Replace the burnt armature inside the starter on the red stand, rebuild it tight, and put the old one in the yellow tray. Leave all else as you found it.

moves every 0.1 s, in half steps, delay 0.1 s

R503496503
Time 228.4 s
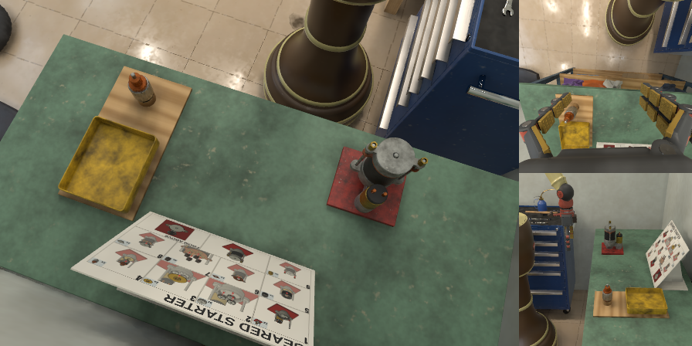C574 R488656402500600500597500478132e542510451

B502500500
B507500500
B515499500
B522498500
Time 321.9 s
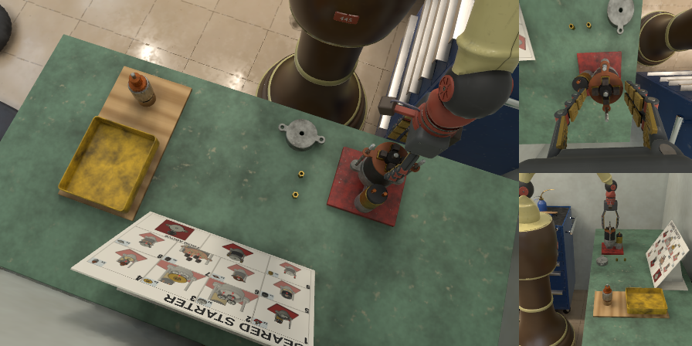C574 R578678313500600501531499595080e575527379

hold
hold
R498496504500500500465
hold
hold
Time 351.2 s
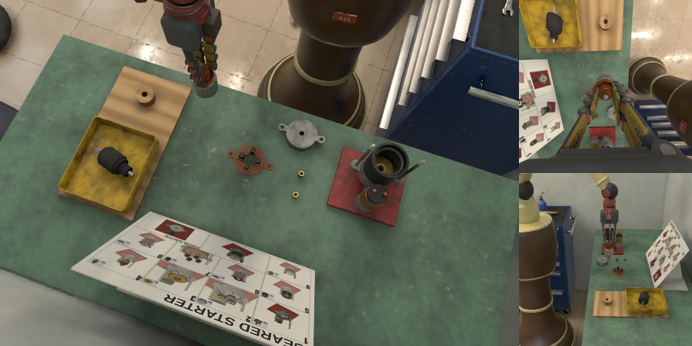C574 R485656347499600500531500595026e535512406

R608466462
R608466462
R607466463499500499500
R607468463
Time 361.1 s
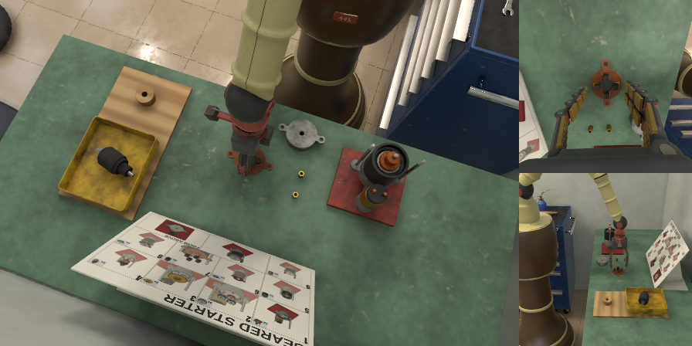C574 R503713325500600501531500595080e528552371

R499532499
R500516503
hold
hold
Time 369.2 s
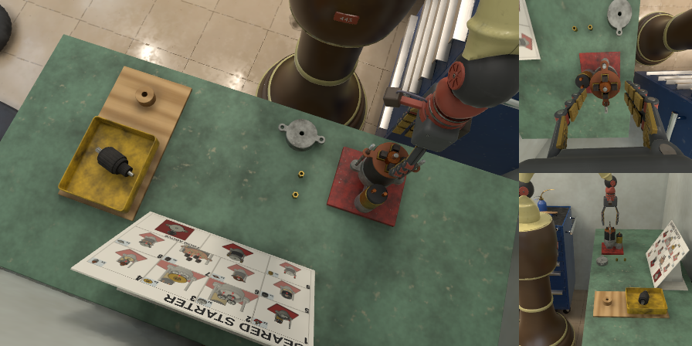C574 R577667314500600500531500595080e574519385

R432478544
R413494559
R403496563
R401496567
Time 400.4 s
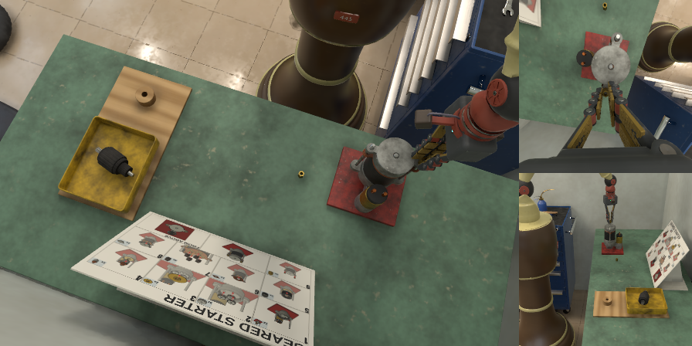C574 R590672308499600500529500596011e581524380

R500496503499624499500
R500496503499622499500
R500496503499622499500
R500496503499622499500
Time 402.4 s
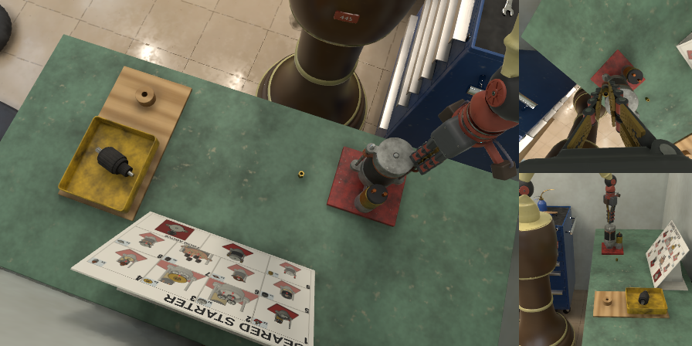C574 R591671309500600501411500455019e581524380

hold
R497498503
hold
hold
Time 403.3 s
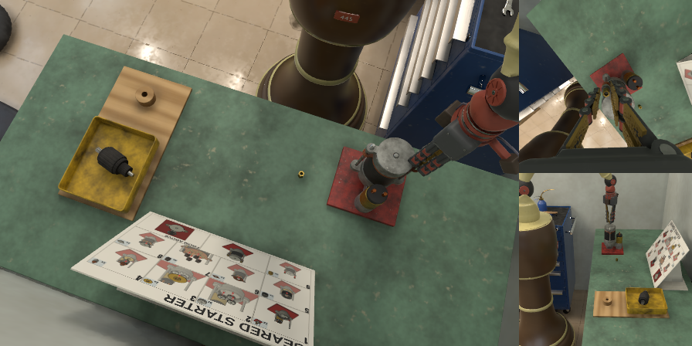C574 R591672309500600501439500421022e581524380

R497496503500378500500
R498496504500378500500
R498496504500378500500
R497498503500378500500
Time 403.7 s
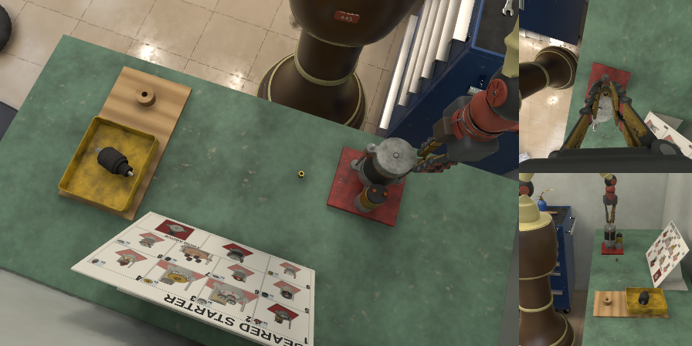C574 R590672309500600501521501402022e581524380

R497498503500378500500
R499496501500378500500
R499496501500378500500
R499496501500378500500
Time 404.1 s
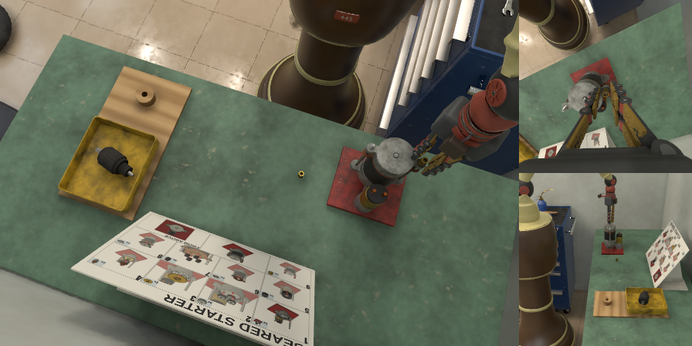C574 R590672309500600500589500454022e581524380

R497496503500380500500
R499496501500380500500
R499496501500378500500
R500498503500378500500
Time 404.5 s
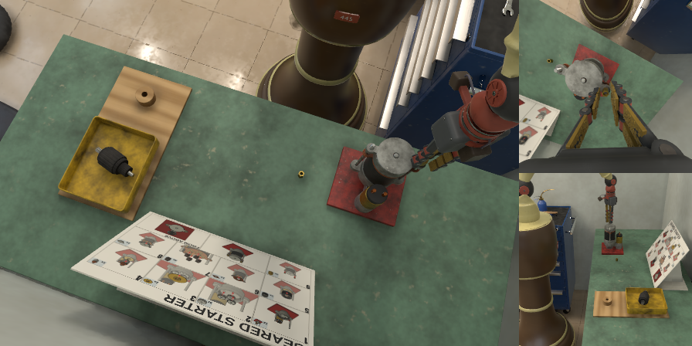C574 R590672308500600501593500538022e581524379

R500496503500378500500
R498496504500378500500
R499496501497378500500
R497498503499378499500
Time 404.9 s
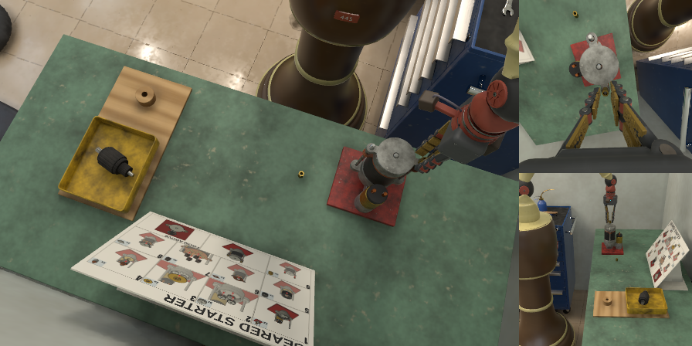C574 R590672308500600501540499592022e581524379

R498496504500378500500
R500496503499378501500
R500496503499378501500
R498498504500388500478
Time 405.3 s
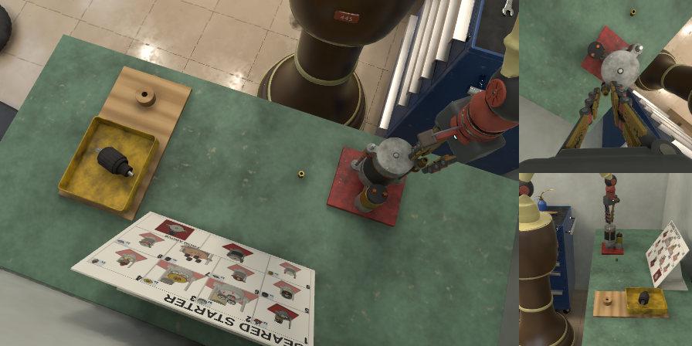C574 R591672308500600500446500584022e581524380

R498496504500428500500
R499496501500472500500
hold
R500496503500500500500
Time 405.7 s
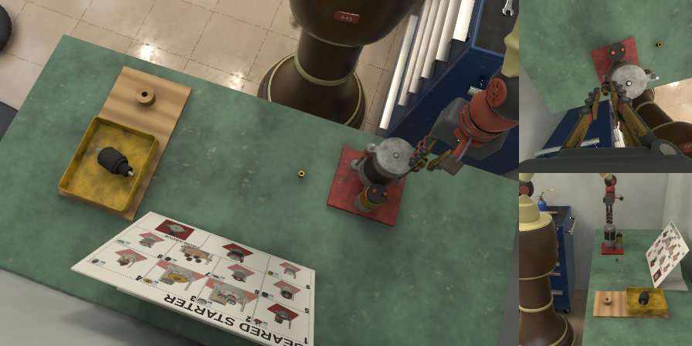C574 R591672308500600500416500554022e581524379

hold
hold
hold
hold
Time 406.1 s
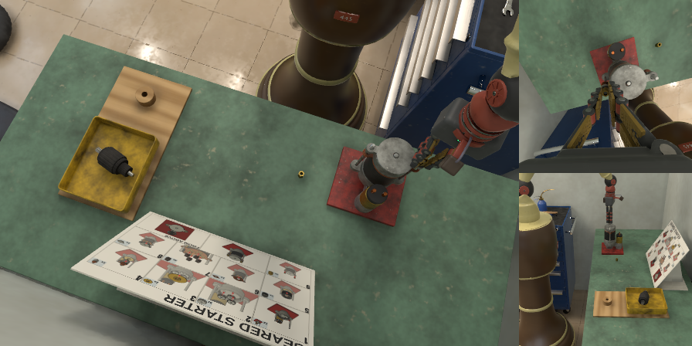C574 R590672309500600500416500554012e581524380

hold
hold
hold
R499496501499548499500
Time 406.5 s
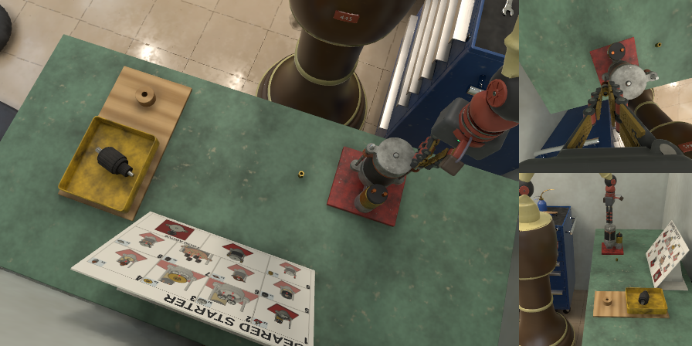C574 R590672309500600500416499554012e581524380

R499496501499596499500
R499496501499620499500
R499496501500622500500
R499496501500622500500
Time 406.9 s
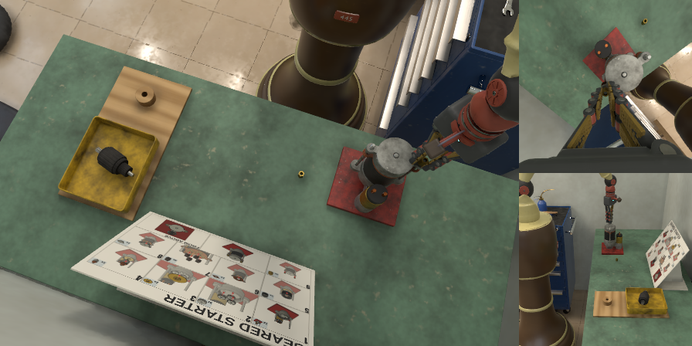C574 R590672309500600500466500594012e581524379

R499496501499622499500
R497496503499622499500
R497496503499622499500
R498496504499622499500
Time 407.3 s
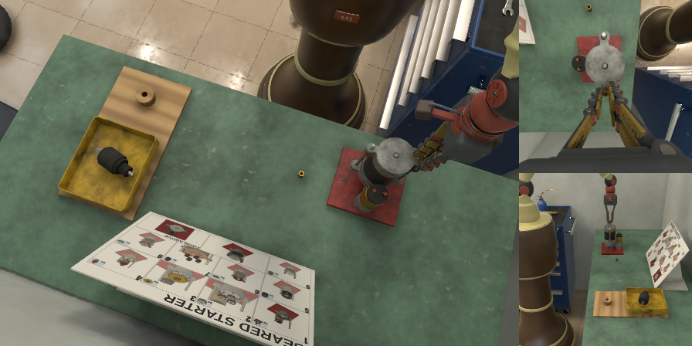C574 R590672308500600500550500587012e581524379

R498496504500622500500
R498496504500622500500
R498496504500622500500
R498496504499622499500
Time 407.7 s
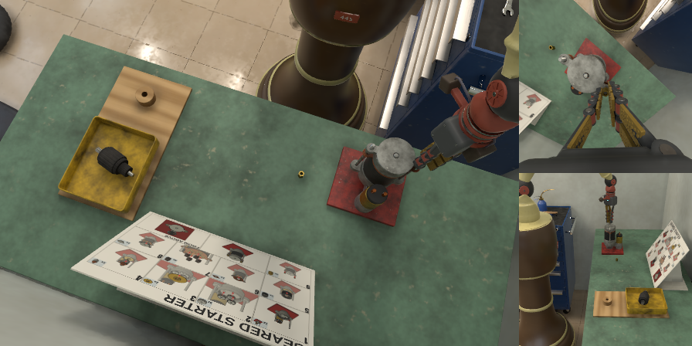C574 R590672308499600500596500528012e581524380

R500496506499622499500
R500496506499622499500
R500496506500620497500
R500496506500620497500
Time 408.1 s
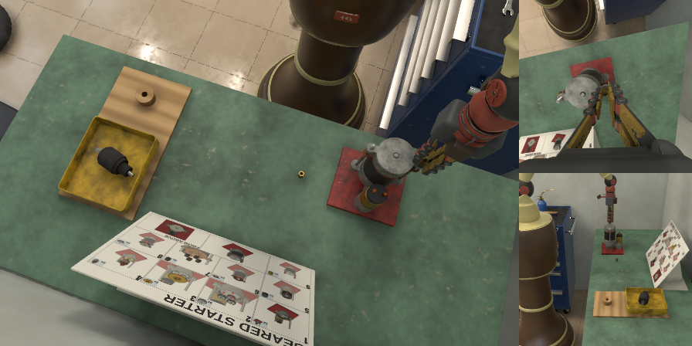C574 R590672308499600500576500435012e581524380

R501496504500622497500
R501496504500622500500
R501496504500622500500
R501496504499622499500
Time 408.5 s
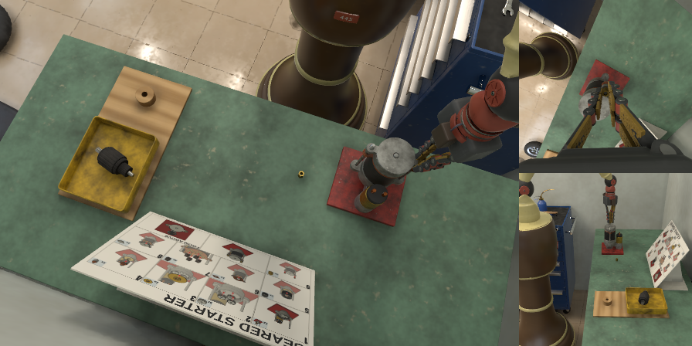C574 R590672309499600500500500400012e581524380

R501496504499622499500
R503496503499622499500
R503496503499614499514
R501496501499574499510
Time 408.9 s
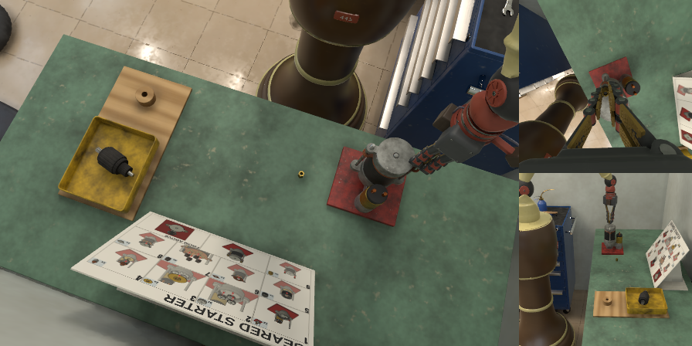C574 R590672309499600500424500436012e581524380

hold
hold
R500496503
hold
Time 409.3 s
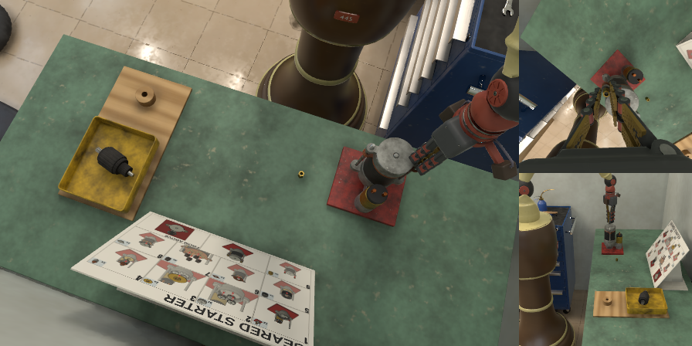C574 R591672309500600500411500454024e581524380

hold
hold
hold
hold
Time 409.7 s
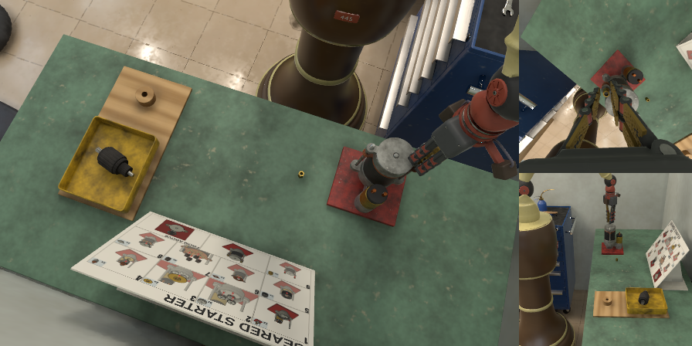C574 R591672309500600500411500454022e581524380

R498496504500452500500
R498496504500404500500
R497496503500380500500
R497496503500378500500
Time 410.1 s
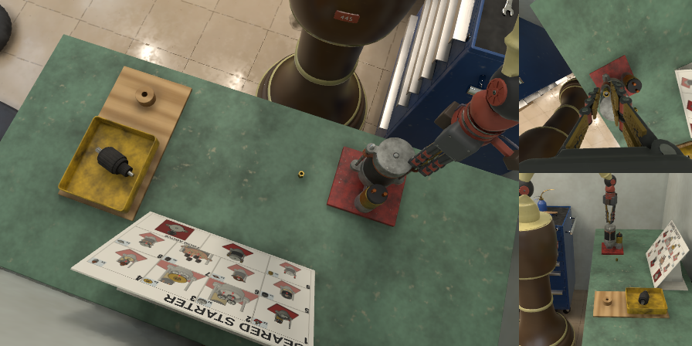C574 R591672309500600500448500415022e581524380

R497496503500378500500
R497496503500378500500
R497496503500378500500
R497496503500380500500
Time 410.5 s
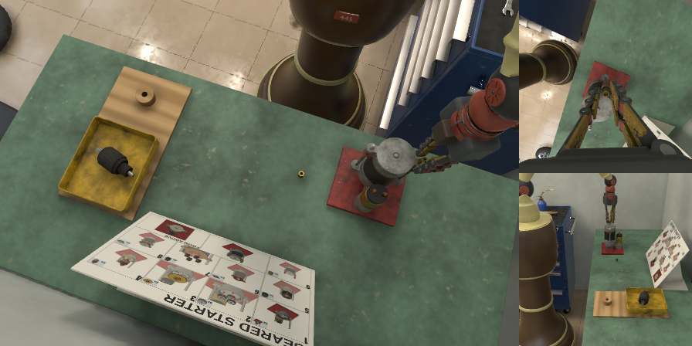C574 R590672309500600500532500405022e581524380

R499498501500380500500
R499498501499378501500
R500496503499378501500
R498496504500378500500
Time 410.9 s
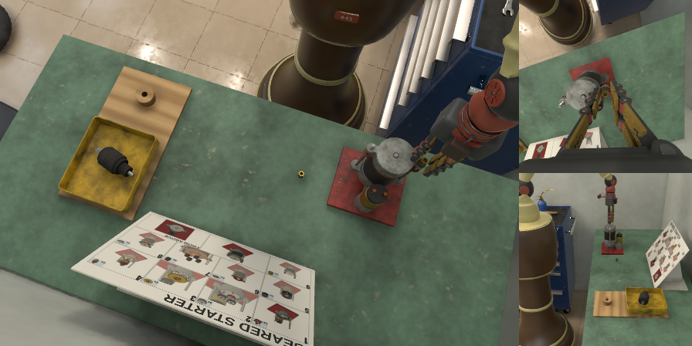C574 R590672309500600500593500464022e581524380

R497496503500378500500
R497498503500378500500
R499496501499378501500
R499496501499378501500
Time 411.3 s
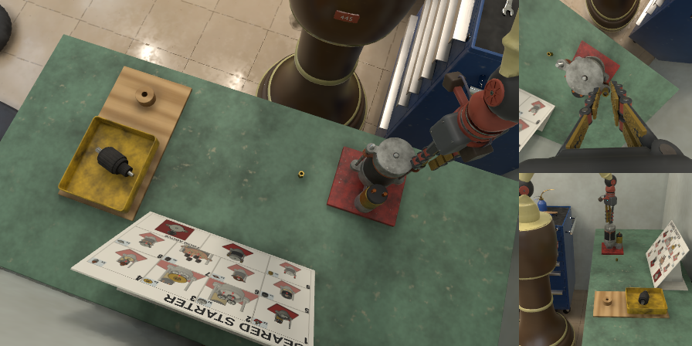C574 R590672309500600500588500548022e581524380

R500496503500378500500
R500496503501380501500
R499496501499380501500
R499496501499378501500
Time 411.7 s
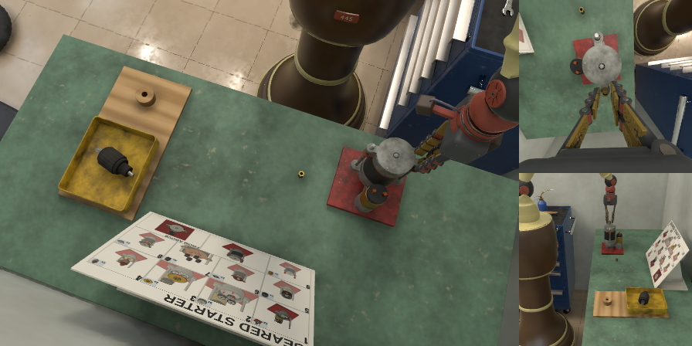C574 R590672308500600500520500598022e581524380

R498498504500378500500
R498498504500378500500
R500496503500378500500
R500496503500386500478
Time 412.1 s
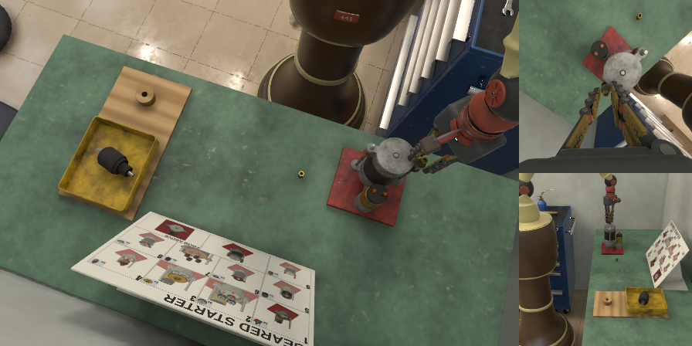C574 R590672308500600500437500578022e581524379

R500496503500426500500
hold
hold
hold
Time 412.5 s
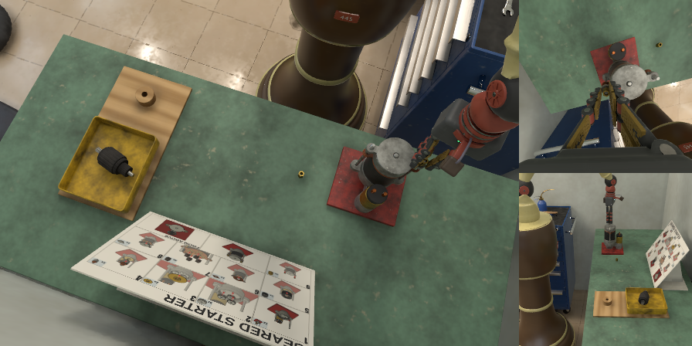C574 R590672309500600501416500554013e581525379

hold
hold
hold
hold
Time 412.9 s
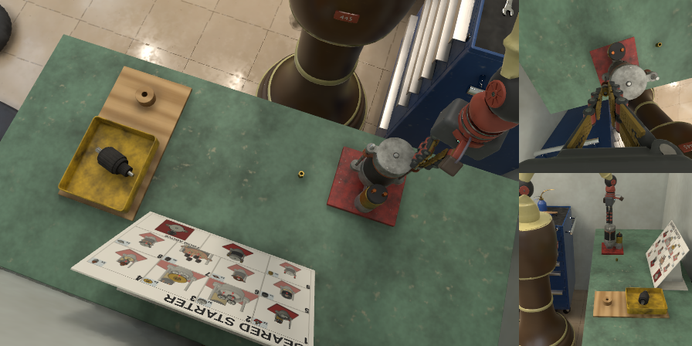C574 R590672309500600501416500554012e581525379

hold
R500494503499546499500
R499494501499594499500
R499494501500616500500
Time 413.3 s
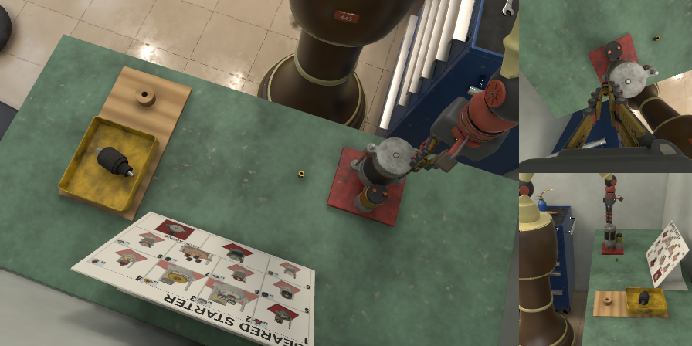C574 R590672309500600500437500577012e581524380

R499494501500618500500
R499494501499618499500
R499494501499618499500
R499496501500618500500
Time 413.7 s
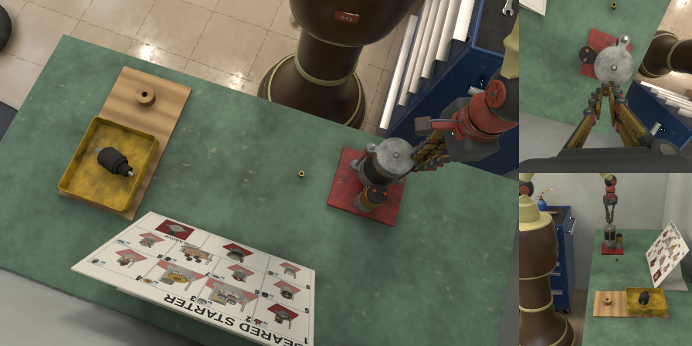C574 R590672308500600500516500599012e581524379

R498496504500618500500
R498496504499618499500
R498496504499618499500
R498496504499618499500
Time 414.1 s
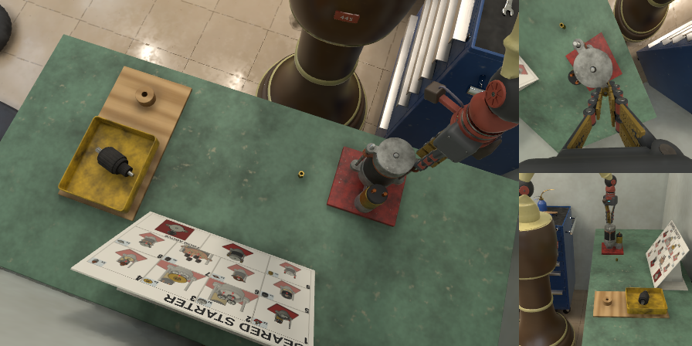C574 R590672308500600500584500554012e581524380

R498496504500618500500
R498496504500618500500
R500496506500618497500
R500496506499618499500
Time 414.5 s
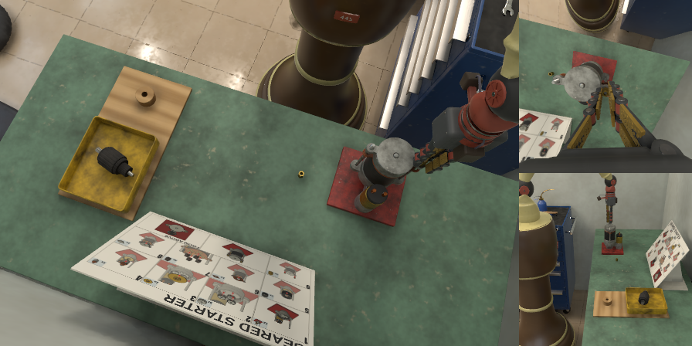C574 R590672308500600500596500473012e581524380

R500496506500618500500
R500496506501616499500
R500496506500616497500
R501496504499618499500
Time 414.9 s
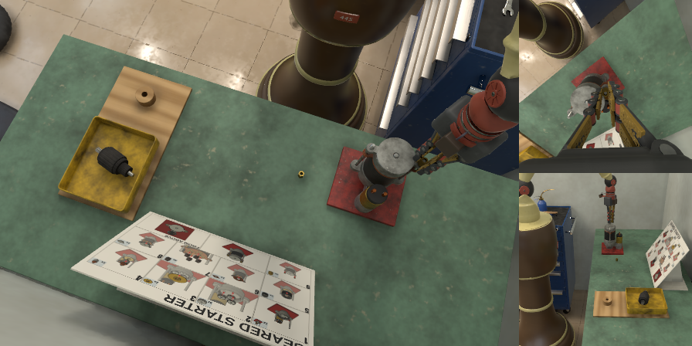C574 R590672309500600500544500410012e581524380

R501496504499618499500
R501496504499618499500
R501496504500610497500
R501496504500572497500
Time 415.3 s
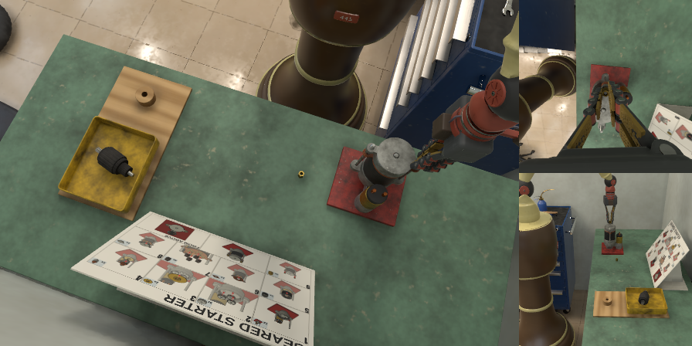C574 R590672309500600500463500407012e581524380

hold
R501496504500504500500
hold
hold
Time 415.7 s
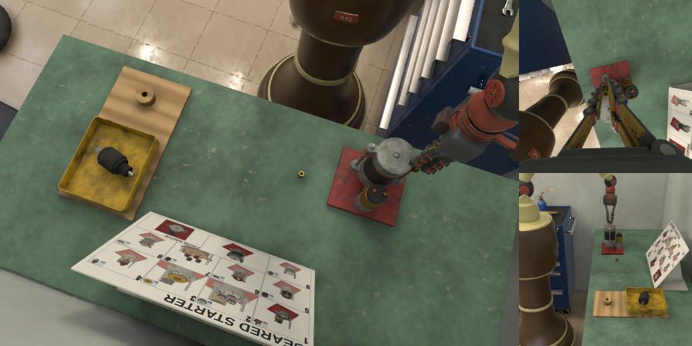C574 R590672309500600500452500412012e581524380

R501496504500500500514
hold
hold
hold
hold
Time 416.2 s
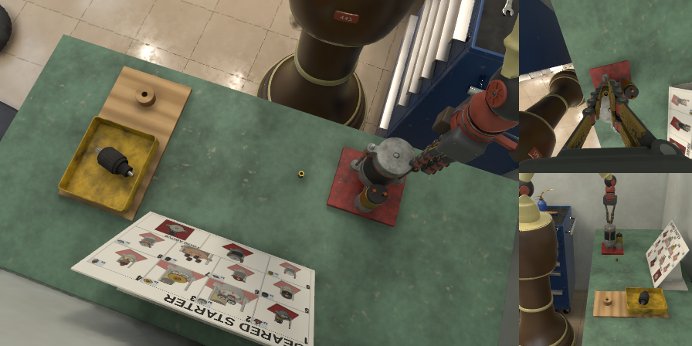C574 R591672309499600500452500413016e581524380

hold
hold
hold
R499496501
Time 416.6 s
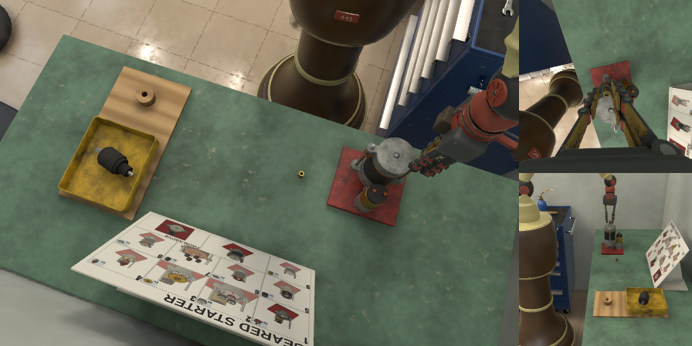C574 R591672309500600500452500412026e581525380

hold
hold
R496472504499496499500
R490452504499486499500
R470452505500456500500
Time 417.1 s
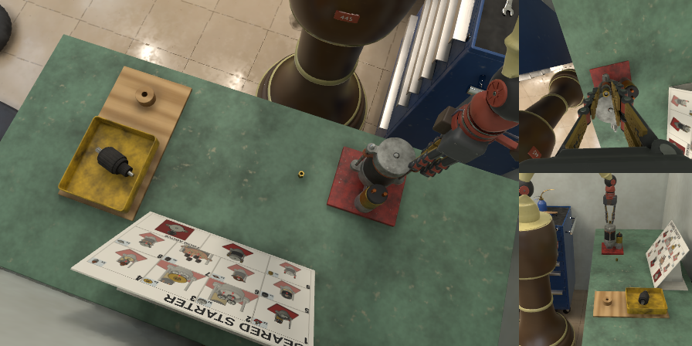C574 R590669309500600500454500411026e580522382

R447474510501422501500
R430490509501400501500
R423494507500390500500
R423496510500386500500
